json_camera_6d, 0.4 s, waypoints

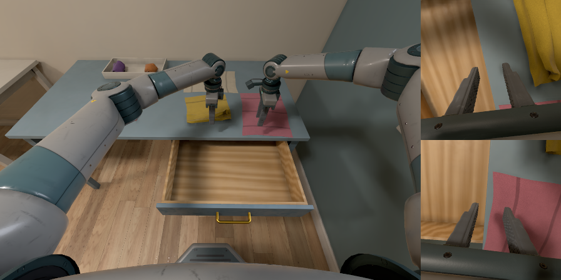R 233 -97 802, 0 61 79, 7 -79 61, 45. L 8 -105 808, 0 61 79, 6 -79 61, 42. Base. Head 0 52. Camera 1518, 0 -61 -79
{"right": {"position": [0.233, -0.097, 0.802], "rotation": [-0.997, -0.055, 0.046, 0.071, -0.788, 0.611], "gripper": 0.045}, "left": {"position": [0.008, -0.105, 0.808], "rotation": [-0.998, -0.053, 0.036, 0.064, -0.789, 0.611], "gripper": 0.042}, "base": [0.000, 0.000, 0.000], "head": [-0.002, 0.908]}

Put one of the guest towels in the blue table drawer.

{"right": {"position": [0.231, -0.098, 0.802], "rotation": [-0.997, -0.053, 0.048, 0.071, -0.789, 0.611], "gripper": 0.045}, "left": {"position": [0.006, -0.105, 0.808], "rotation": [-0.998, -0.051, 0.039, 0.064, -0.790, 0.610], "gripper": 0.042}, "base": [0.023, -0.048, 0.000], "head": [-0.002, 0.908]}
